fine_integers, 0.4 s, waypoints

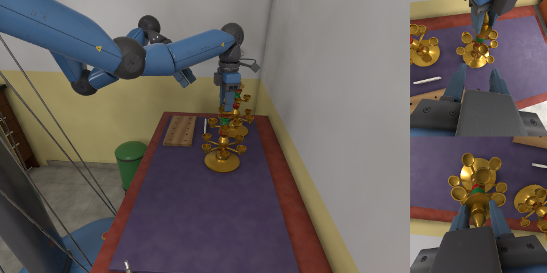R 665 3 268, 0 0 -100, -8 100 0, 38. L 546 94 330, 53 -40 -75, -61 -79 0, 44. Base. Camera 430 -691 596, 19 82 -54, 98 -21 2
66480,275,26766,1212,-31366,34,3798,54563,9447,32962,25936,-8832,9927,4353,0,0,0

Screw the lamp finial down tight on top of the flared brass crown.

66505,297,26761,1206,-31367,37,0,54561,9449,32963,25936,-8832,9927,4353,-6,-7,-2
